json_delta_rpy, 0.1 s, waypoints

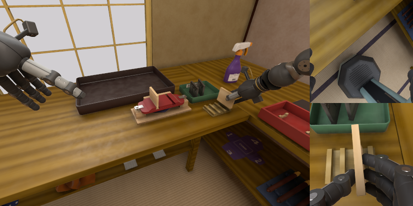R 610 -514 88, 63 8 -77, 13 -99 0, 4, tips 0 -13 145, 23 8 147, 0 9 147, -23 9 146. L 472 116 290, 9 -45 -89, -58 -75 32, 126, tips 0 76 145, 23 -74 147, 0 -74 147, -23 -74 147. Base. Camera 139 -25 471, 79 -21 -58, -26 -97 0

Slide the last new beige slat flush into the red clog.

{"right": {"position": {"x": -12.9, "y": 60.2, "z": 18.5}, "rotation": {"roll": -0.6, "pitch": 0.1, "yaw": 0.5}, "grip": 0.00, "thumb": {"thumb_x": 0.0, "thumb_y": 21.8, "thumb_z": -11.3}, "index": {"index_x": 0.0, "index_y": -12.9, "index_z": -5.6}, "middle": {"middle_x": 0.0, "middle_y": -12.3, "middle_z": -5.3}, "ring": {"ring_x": 0.0, "ring_y": -10.2, "ring_z": -4.2}}, "left": {"position": {"x": -0.2, "y": 0.4, "z": 0.0}, "rotation": {"roll": -0.1, "pitch": -0.1, "yaw": 0.0}}, "base": {"forward": 0.5, "left": -0.3, "turn_left": 0.0}}
